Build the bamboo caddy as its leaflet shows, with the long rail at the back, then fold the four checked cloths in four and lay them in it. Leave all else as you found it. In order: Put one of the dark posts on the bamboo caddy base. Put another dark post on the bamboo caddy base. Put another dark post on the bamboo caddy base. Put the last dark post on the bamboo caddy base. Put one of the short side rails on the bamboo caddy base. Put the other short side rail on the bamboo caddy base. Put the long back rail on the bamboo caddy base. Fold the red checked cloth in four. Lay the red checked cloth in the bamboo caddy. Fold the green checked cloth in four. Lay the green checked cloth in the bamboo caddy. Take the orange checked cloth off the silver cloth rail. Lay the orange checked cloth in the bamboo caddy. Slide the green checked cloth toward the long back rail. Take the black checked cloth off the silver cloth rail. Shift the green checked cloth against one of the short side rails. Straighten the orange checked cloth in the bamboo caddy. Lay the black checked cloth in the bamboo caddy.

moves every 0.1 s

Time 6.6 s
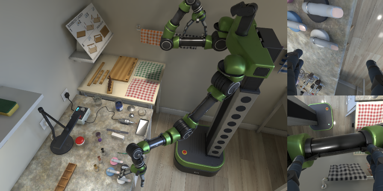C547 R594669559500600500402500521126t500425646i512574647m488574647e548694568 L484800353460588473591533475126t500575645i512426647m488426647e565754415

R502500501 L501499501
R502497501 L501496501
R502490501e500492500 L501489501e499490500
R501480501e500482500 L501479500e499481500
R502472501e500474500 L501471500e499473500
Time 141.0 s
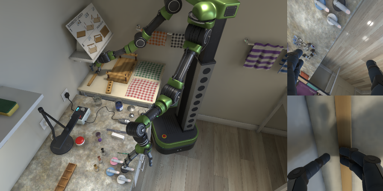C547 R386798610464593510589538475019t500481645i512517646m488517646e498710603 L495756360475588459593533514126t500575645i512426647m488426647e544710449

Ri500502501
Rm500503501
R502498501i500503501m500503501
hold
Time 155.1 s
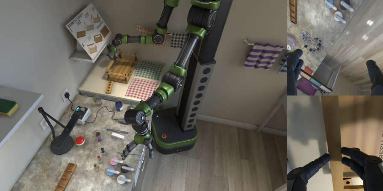C547 R432774624497600501597503475021t500482644i512519646m488519646e536705608 L495731360475588459593533514126t500575645i512426647m488426647e544685449

R502500501
hold
hold
Rt500512496i500487495
hold
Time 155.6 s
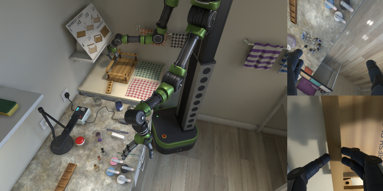C547 R432774625498600501597502475021t500482644i512519646m488519646e535704608 L495731360475588459593533514126t500575645i512426647m488426647e544685449

R501500501
R501501501
R501502501
R501503501
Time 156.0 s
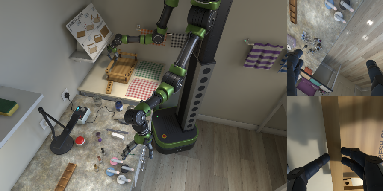C547 R432774625498600501597502475021t500481645i512519646m488519646e535704608 L495731360475588459593533514126t500575645i512426647m488426647e544685449

R501504501
R501504501
R501504501
R501504500
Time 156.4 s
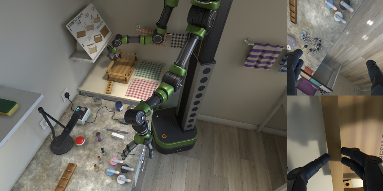C547 R432776625498600501597502475021t500481645i512519646m488519646e535704608 L495731360475588459593533514126t500575645i512426647m488426647e544685449

R501504500
R501504500
R501504501
R501504501
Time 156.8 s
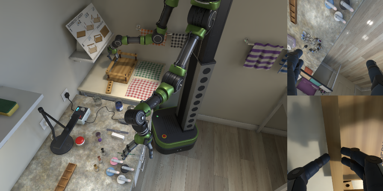C547 R432777624498600501597502475021t500481645i512519646m488519646e535704608 L495731360475588459593533514126t500575645i512426647m488426647e544685449

R501504501
R501504501
R501503501
R500503501
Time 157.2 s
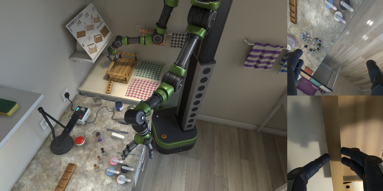C547 R432778624498600501597502475021t500481645i512519646m488519646e534704608 L495731360475588459593533514126t500575645i512426647m488426647e544685449

R500502501
R501502501
hold
R501501501
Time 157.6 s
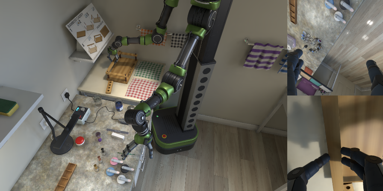C547 R432779625498600501597502475021t500481645i512519646m488519646e534704608 L495731360475588459593533514126t500575645i512426647m488426647e544685449

hold
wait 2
Rt500507498i500494498m500493498
Rt500501500i500500501m500500501
Rt500499500i500502500m500502500
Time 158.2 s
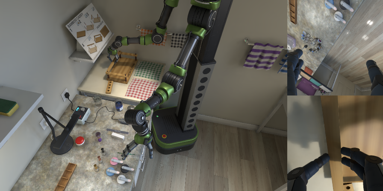C547 R432779625498600501597502475023t500480645i512520646m488520647e534704608 L495731360475588459593533514126t500575645i512426647m488426647e544685449

Rt500499500
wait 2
Rt500497500i500502500m500502500
R501499500
Rt500497500m500502500
Rt500498500i500502500m500502500
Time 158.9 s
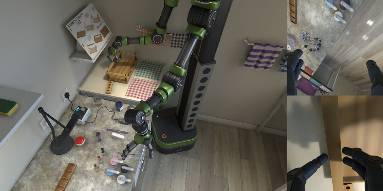C547 R432779624498600501597502475030t500476645i512523646m488523646e534704608 L495731360475588459593533514126t500575645i512426647m488426647e544685449

R501497501t500498500m500502500
R501493501
R501489500i500501500
R500486498i500500501
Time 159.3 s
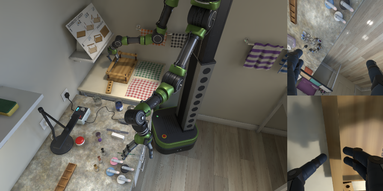C547 R432777624498600501597502475033t500474645i512524646m488524646e535704608 L495731360475588459593533514126t500575645i512426647m488426647e544685449

R499487492t500501500
R497490485t500506498i500496499m500496499
R495494477499501500500t500504500i500495500m500496500
R492496470t500503501
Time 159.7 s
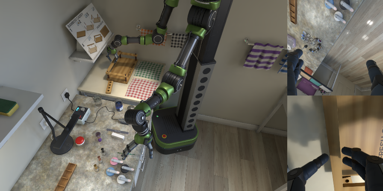C547 R431775619498600501597502474026t500478645i512521646m488521646e535704607 L495731360475588459593533514126t500575645i512426647m488426647e544685449

R491498464t500502501i500497501m500497501
R490499461t500504500i500496500m500496500
R491499461t500505500i500495500m500496500
R491499462t500504500i500495500m500495500
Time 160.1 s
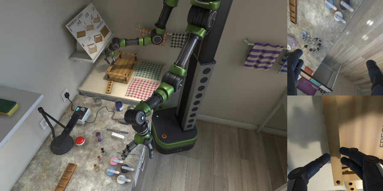C547 R428774609498600501596502474019t500482645i512517647m488518646e532704605 L495731360475588459593533514126t500575645i512426647m488426647e544685449

R492500464t500504500i500495500m500496500
R492500468t500504500i500495500m500496500
R494501473t500504500i500495500m500496500
R495502480t500504500i500495500m500496500
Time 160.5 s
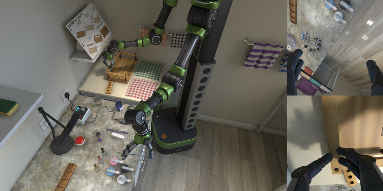C547 R426775598498600501596502474009t500487645i512511647m488513646e528703602 L495731360475588459593533514126t500575645i512426647m488426647e544685449

R497502486t500504500i500495500m500496500
Rt500504500i500495500m500495500
R500501497t500504500i500495500m500495500
Rt500504500i500497500m500495500
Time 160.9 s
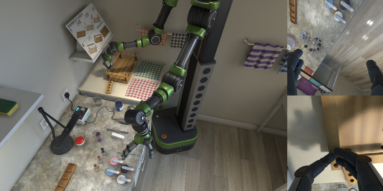C547 R425775595498600500596502474000t500492645i512505647m488507647e527702601 L495732360475588459593533514126t500575645i512426647m488426647e544685449

Rt500501500m500499500
Rt500506497i500494497m500495498
Rt500512494i500490495m500491496
Rt500516492i500487494m500488495
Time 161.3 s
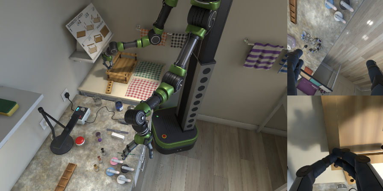C547 R425775594498600500596502474000t500495644i512503646m488504645e527702601 L495731360475588459593533514126t500575645i512426647m488426647e544685449

Rt500508496i500493497m500494497
R501500501t500501500i500498499m500500499
R501501501t500499501i500499500m500501501
R501502501i500499500
R501502501
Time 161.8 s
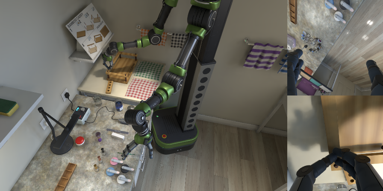C547 R425776594498600500596502474000t500495645i512503647m488505646e527702601 L495731360475588459593533514126t500575645i512426647m488426647e544685449

R501503501i500499499m500499499
Rt500501499m500499499
R500503501
R500503502
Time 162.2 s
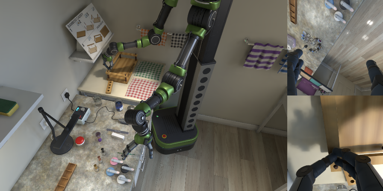C547 R425776594498600500596502474000t500495644i512503646m488504646e527702601 L495731360475588459593533514126t500575645i512426647m488426647e544685449

hold
R501499501t500506498i500495499m500496499
R501499501t500512494i500490496m500491496
Rt500514493i500488495m500489495
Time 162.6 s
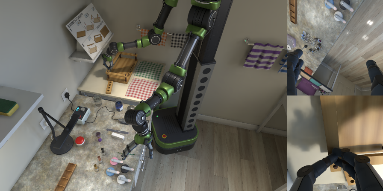C547 R425776594498600500596502474000t500497643i512502646m488503645e526702601 L495732360475588459593533514126t500575645i512426647m488426647e544685449

hold
hold
hold
R501501501t500511494i500490495m500491496
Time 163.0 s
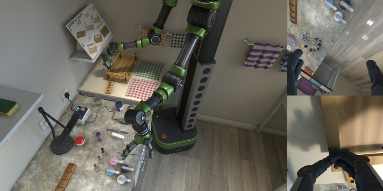C547 R425776594498600500596502474000t500498643i512502646m488503645e527702601 L495731360475588459593533514126t500575645i512426647m488426647e544685449

R501503502t500504498i500496498m500497499
R500506502t500498501i500501500m500502501
R501509502
R501512501t500499500
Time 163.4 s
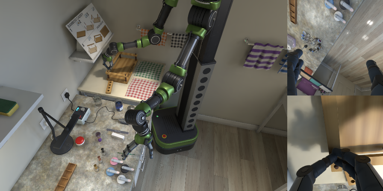C547 R424777594498600500596502474000t500496644i512502645m488503645e526702601 L495731360475588459593533514126t500575645i512426647m488426647e544685449

R502515501t500504498i500497499m500498499
R502517502t500510495i500492497m500493497
R503519502t500514493i500490496m500490496
R503519502i500490496
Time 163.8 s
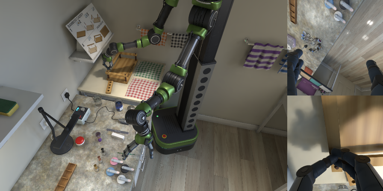C547 R423777594496600501596504474000t500497642i512501644m488502644e525701601 L496731360475588459593533514126t500575645i512426647m488426647e544685449

R504520502
hold
R506520502
R506521502
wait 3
R506519502
R506518502
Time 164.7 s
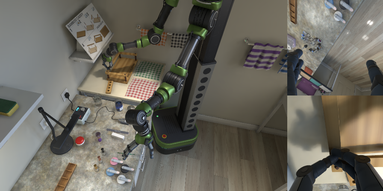C547 R423777594496600501596504474000t500498642i512501644m488501644e524701601 L496731360475588459593534514126t500575645i512426647m488426647e544685449

R506516502
R506514502
R506512502
R506510502
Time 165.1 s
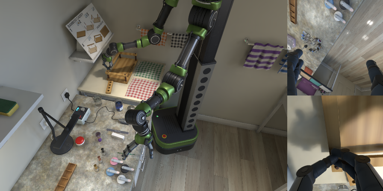C547 R423777594496600501596504474000t500498642i512501644m488501644e525701601 L495731360475588459593533514126t500575645i512426647m488426647e544685449

R505507502
R505505502
R504502502t500507497i500495498m500496498
R503500502t500498501i500504501m500504501
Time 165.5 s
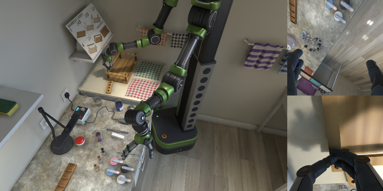C547 R424777594498600500596502474000t500498643i512501644m488501644e526702601 L495731360475588459593533514126t500575645i512426647m488426647e544685449

R503498502t500490503i500511502m500510502
R503496502t500490503
R502496501
Rt500494501i500504501m500504501
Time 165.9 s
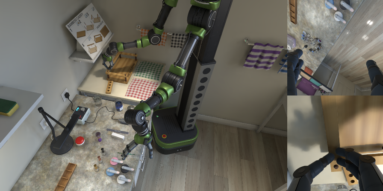C547 R424776595498600500596502474005t500489645i512510646m488510646e527702601 L495731360475588459593533514126t500575645i512426647m488426647e544685449

hold
Rt500499500
R501500501
Rt500501500
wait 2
R504498500t500499500i500501500m500501500 L497503508500504500500t500499500i500501500m500501500
